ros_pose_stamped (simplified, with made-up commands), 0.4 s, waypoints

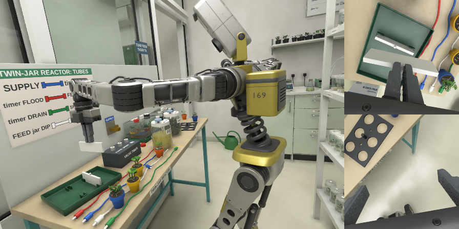R 348 -372 248, 41 -11 -91, -26 -96 0, 110. L 441 516 194, -2 4 -100, -94 -33 1, 5. Base. Camera -280 805 408, 66 -72 -21, -75 -66 -10
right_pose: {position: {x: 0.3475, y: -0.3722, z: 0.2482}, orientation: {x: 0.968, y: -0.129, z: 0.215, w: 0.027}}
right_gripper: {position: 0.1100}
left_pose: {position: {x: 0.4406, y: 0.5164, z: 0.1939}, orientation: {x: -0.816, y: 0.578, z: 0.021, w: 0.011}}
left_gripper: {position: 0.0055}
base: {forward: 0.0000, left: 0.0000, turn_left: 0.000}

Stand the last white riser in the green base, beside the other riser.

right_pose: {position: {x: 0.3476, y: -0.3723, z: 0.2480}, orientation: {x: 0.968, y: -0.130, z: 0.215, w: 0.027}}
left_pose: {position: {x: 0.4404, y: 0.6057, z: 0.1467}, orientation: {x: -0.754, y: 0.656, z: 0.021, w: 0.018}}
left_gripper: {position: 0.0000}
